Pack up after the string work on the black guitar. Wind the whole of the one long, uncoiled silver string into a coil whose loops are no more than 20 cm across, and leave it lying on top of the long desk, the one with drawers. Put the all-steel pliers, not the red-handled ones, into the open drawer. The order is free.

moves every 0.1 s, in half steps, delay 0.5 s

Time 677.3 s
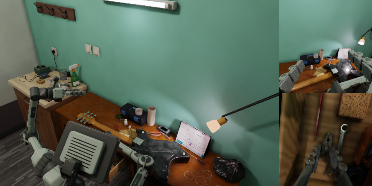C531 R448782481492600505559500581025e513714419 L420649494585521548553463423116e340717468

R502496499
R502474499
R504446498500500500490
R505426496
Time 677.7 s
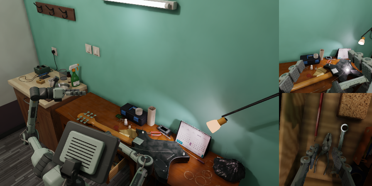C531 R447782481493600505559500581040e513714419 L420649494585521548553463423116e340717468

R509416491500500500500
R516402486
R522390481
R529388476499504503500
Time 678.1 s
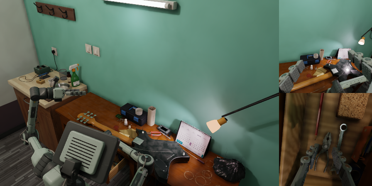C531 R448776481493600505559500581040e514711419 L420649494585521548553463423116e340717468

R532392473496508506496
R536408468495520513500
R539428465494532520500 L503504501501502502460
R546448460492546530500 L512526501502508510460
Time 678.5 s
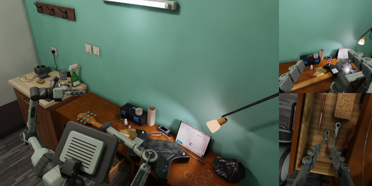C531 R451754478493600506559499581030e519700418 L420649494585521548553463423116e340717468

R548462456488558536500 L522554505506516519460
R551468458487564541500e584544428 L533584510509528531500
R549468458486566543500 L540608511512536541460
R549468458486566543500 L544618511514542546460
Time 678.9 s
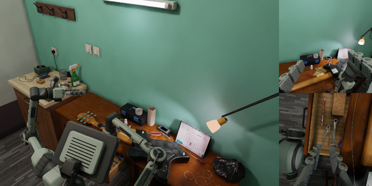C531 R459734471485599506570507571026e530692411 L420650494585521548552464423116e340717468

R549468458486566543500 L546622510516546550460e504500500
R551468458488566542500 L547626512517546552460
R552468459488564542500 L547626512517546552460
R550470460486560541500 L543626514517548554461e518470525
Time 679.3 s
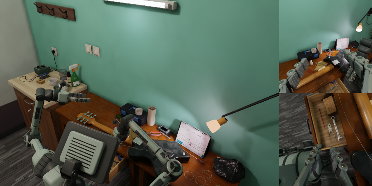C531 R470726462460591512588535532026e548700395 L426667495587537533542480411086e343723469

R546472462483554540500 L541624514519548553500e554494542
R544480465478546543500 L543624514518546551500e571504545
R540488467475538546500 L545620513518544549500e561492539
R534494469468532551500 L541612513517540543500e556486532
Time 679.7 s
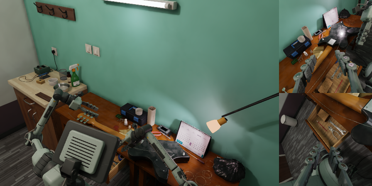C531 R481718452443576530576563485026e562707371 L437695498574566510511502401043e343720470

R531498471464526558500 L534600513514534537500e553492527
R529500476461524561500 L526576510510526528500e544496520
R531502475461526561500 L520550506508516518500e530494513
R528502474460526562500 L509524505506508508500e511496506
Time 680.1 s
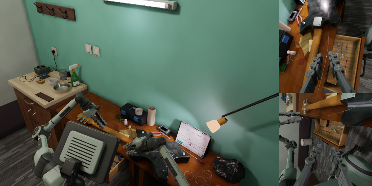C531 R491714444433562542541577452026e567712350 L447722501544590498472512405018e356719479

R528502474460524562500
R531502475461524561500
R531500475463526560500
R527502477465522555500
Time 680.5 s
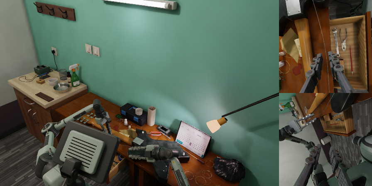C531 R497714438419540543494568427026e567718334 L453740503522597498450510414018e365717483

R524502480470518546500 L500500500
R519502485478514534500
R513502490486510524500
R506500495492504512500
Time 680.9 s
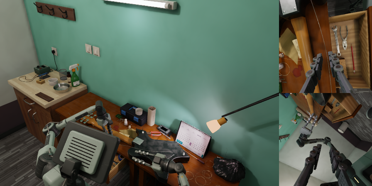C531 R504714433415514552454531417026e564720317 L453740503522598499449510415018e366717483

R502500499
hold
hold
L505528502496502511500e514492507
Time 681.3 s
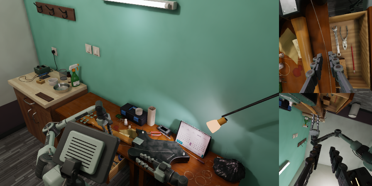C531 R508714429420500560440501420026e561718307 L453740503522598499449510415018e365717483

L509554505494504520500e529494511
L510558507495506518500
L506550504497504512500
L503542501
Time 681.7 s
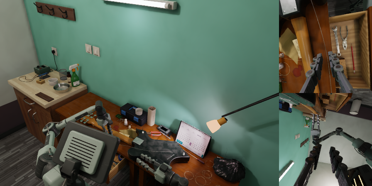C531 R508714429420500560440500420026e561718307 L453740503522598499449510415018e366717483

L504534498
L501520497
hold
hold
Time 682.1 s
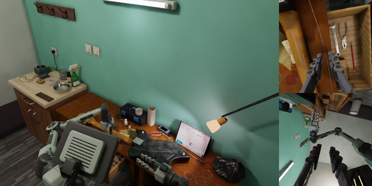C531 R508714429420500560440500420026e561718307 L455752504509599494446500416018e371718485

L500500500500500500482
hold
hold
hold
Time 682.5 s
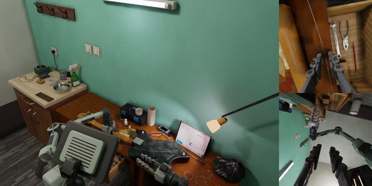C531 R508714429420500560440500420026e561718307 L455757504509599494446500416018e371720485

hold
hold
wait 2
L496482486497500499500
L492464473497500497500
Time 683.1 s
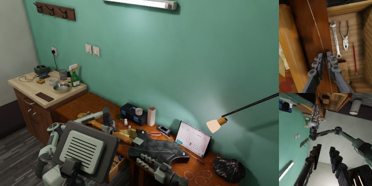C531 R508714429420500560440500420026e561718307 L455757504509599494446500416000e371720485

L489450461497498497500e478470501
L487444456494498496500e478464501
L489440457491498495500e485472500
L493434459489496494500e487466501
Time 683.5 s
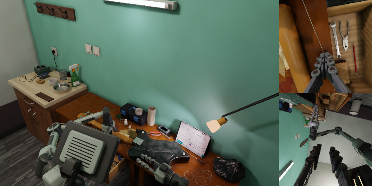C531 R508714429420500560440500420026e561718307 L455756503509599494446500416000e371719485

L498426466485494491500e490460502
L504414470480494489500e497466503
L509402472476492486500e504472505
L515394474473492484500e504462505
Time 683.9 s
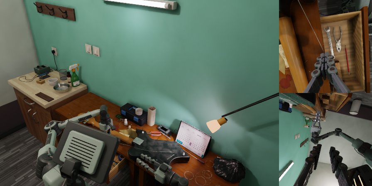C531 R508714429420500560440500420026e561718307 L453745495512599491446499416000e367713485

L517388475472490482500e511462506
L516388477472490482500e511470506
L516390477472490482500
L515390476470490483500
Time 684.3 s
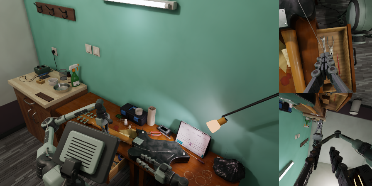C531 R508714429420500560440500420026e561718307 L453728487520596480450492414000e366705485

L515386476470490483500
L515388476472490482500
L515390476471490480500
L515390476469490479500
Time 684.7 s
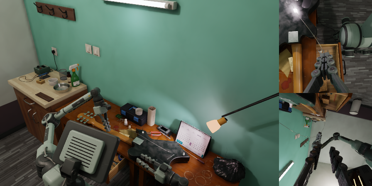C531 R508714429420500560440500420026e561718307 L456703482534587464455481413000e368698486

L514388478470488481500
L516388477470488481500e509476500
L523392477471490480500
L530398478471490480500
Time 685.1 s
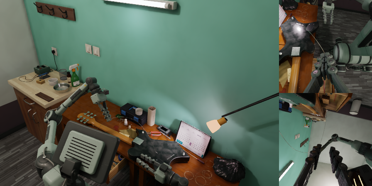C531 R508714429420500560440500420026e561718307 L459678476548572450458469415000e373693487

L538410481472490482500
L543422483476490485500e533492505
L550432484478492486500e535494504
L557438486480492485500e539494504
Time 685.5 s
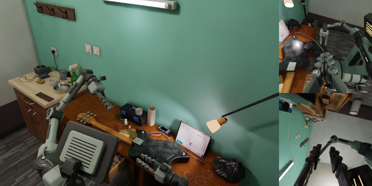C531 R508714429420500560440500420026e561717307 L463651471563549439459455421000e376688488

L563442485480492485500e544494505
L568446485481492487500e540492502
L570448486481492487500
L569450487481492487500
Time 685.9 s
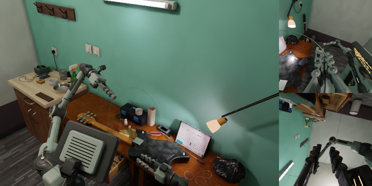C531 R508714429420500560440500420026e561718307 L470635467570532437458446427000e383685489

L561456490484492488500
L550464493487494490500
L536474493490496493500
L524484496491496495500
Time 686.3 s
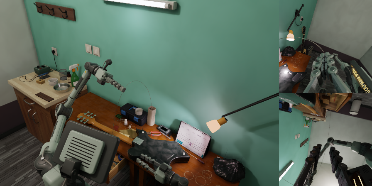C531 R508714429420500560440500420026e561718307 L484622463576516437456441432000e393682489

L513492499
hold
hold
hold
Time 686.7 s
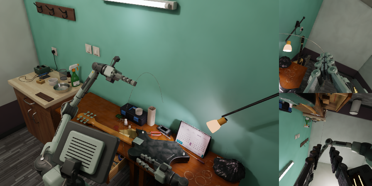C531 R508714429420500560440500420026e561718307 L496613461579503439454437438000e400680489

hold
hold
E496488
E487462
